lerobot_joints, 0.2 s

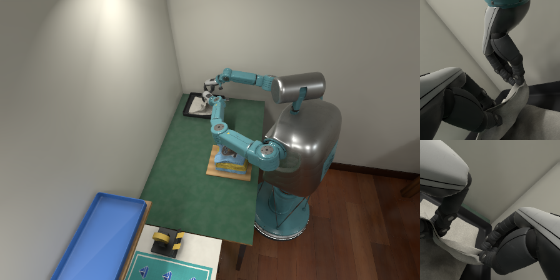R joints 86 18 -63 49 54 -49 18, 771 -159 95, 15 8 -99, 96 21 17, 0, tips 16 43 122, 21 56 124, 4 55 123. L joints 88 -2 -89 54 16 -42 79, 734 -84 94, 44 -20 -87, -86 17 -48, 0, tips 14 -38 125, 20 -50 125, 3 -49 125. Torso joints 213. Base. Camera -95 822 1195, 42 -46 -78, -78 -62 -5
{"right_j1.pos": 85.7, "right_j2.pos": 18.0, "right_j3.pos": -63.5, "right_j4.pos": 48.5, "right_j5.pos": 54.1, "right_j6.pos": -49.0, "right_j7.pos": 17.8, "right_grip.pos": 0, "right_thumb_x.pos": 15.6, "right_thumb_y.pos": 42.9, "right_thumb_z.pos": 122.2, "right_index_x.pos": 20.9, "right_index_y.pos": 56.2, "right_index_z.pos": 124.3, "right_middle_x.pos": 3.8, "right_middle_y.pos": 54.6, "right_middle_z.pos": 123.2, "left_j1.pos": 87.9, "left_j2.pos": -2.0, "left_j3.pos": -89.3, "left_j4.pos": 54.1, "left_j5.pos": 16.1, "left_j6.pos": -41.9, "left_j7.pos": 79.0, "left_grip.pos": 0, "left_thumb_x.pos": 14.2, "left_thumb_y.pos": -38.3, "left_thumb_z.pos": 125.1, "left_index_x.pos": 20.5, "left_index_y.pos": -49.9, "left_index_z.pos": 125.5, "left_middle_x.pos": 3.2, "left_middle_y.pos": -48.6, "left_middle_z.pos": 125.2, "t1.pos": 213.2, "forward.pos": 0.0, "left.pos": 0.0, "turn_left.pos": 0.0}

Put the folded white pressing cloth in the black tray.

{"right_j1.pos": 85.7, "right_j2.pos": 17.8, "right_j3.pos": -63.2, "right_j4.pos": 47.3, "right_j5.pos": 56.2, "right_j6.pos": -50.9, "right_j7.pos": 15.5, "right_grip.pos": 0, "right_thumb_x.pos": 17.1, "right_thumb_y.pos": 52.2, "right_thumb_z.pos": 118.9, "right_index_x.pos": 20.3, "right_index_y.pos": 48.3, "right_index_z.pos": 121.2, "right_middle_x.pos": 3.9, "right_middle_y.pos": 53.0, "right_middle_z.pos": 122.4, "left_j1.pos": 87.6, "left_j2.pos": -2.7, "left_j3.pos": -89.2, "left_j4.pos": 54.2, "left_j5.pos": 17.9, "left_j6.pos": -43.9, "left_j7.pos": 78.3, "left_grip.pos": 0, "left_thumb_x.pos": 16.7, "left_thumb_y.pos": -60.3, "left_thumb_z.pos": 116.4, "left_index_x.pos": 19.3, "left_index_y.pos": -36.2, "left_index_z.pos": 119.8, "left_middle_x.pos": 4.3, "left_middle_y.pos": -42.5, "left_middle_z.pos": 121.9, "t1.pos": 213.2, "forward.pos": -0.1, "left.pos": 0.2, "turn_left.pos": 0.0}
